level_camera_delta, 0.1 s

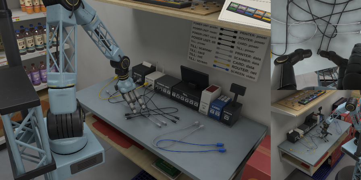R -20 773 1222, 19 98 8, 51 -3 -86, 22, tips 0 -24 158, 30 122 159, 0 22 160, -30 125 157. Base. Camera 851, 1 49 87, 100 -2 0

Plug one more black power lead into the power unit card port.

R489510490485521506499t500500500i500503497m500500500r500500500 B500500500
